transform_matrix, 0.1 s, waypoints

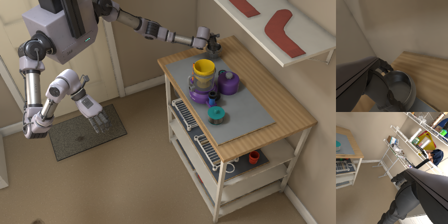R 449 -260 365, 0 0 -100, 100 0 0, 96, tips 15 -12 123, 26 105 124, 5 106 125, -16 106 122, -40 102 103. L 423 774 81, 24 16 -96, 50 -87 -2, 92, tips 15 7 124, 25 -99 125, 5 -100 125, -11 -40 66, -27 -38 59. Base. Camera 1282 -801 1464, -42 51 -75, 80 59 -4
right matrix: -0.001 1.000 0.001 0.449 1.000 0.001 0.001 -0.260 0.001 0.001 -1.000 0.365; gripper: 0.096; thumb: 0.015 -0.012 0.123; index: 0.026 0.105 0.124; middle: 0.005 0.106 0.125; ring: -0.016 0.106 0.122; little: -0.040 0.102 0.103
left matrix: 0.832 0.499 0.243 0.423 0.472 -0.866 0.165 0.774 0.293 -0.022 -0.956 0.081; gripper: 0.092; thumb: 0.015 0.007 0.124; index: 0.025 -0.099 0.125; middle: 0.005 -0.100 0.125; ring: -0.011 -0.040 0.066; little: -0.027 -0.038 0.059
base: 0.000 0.000 0.000

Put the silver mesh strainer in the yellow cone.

left matrix: 0.836 0.492 0.244 0.423 0.464 -0.870 0.166 0.774 0.294 -0.026 -0.955 0.081; gripper: 0.073; thumb: 0.016 -0.014 0.126; index: 0.024 -0.090 0.126; middle: 0.005 -0.093 0.125; ring: -0.011 -0.040 0.063; little: -0.027 -0.038 0.056
base: -0.001 0.000 0.000
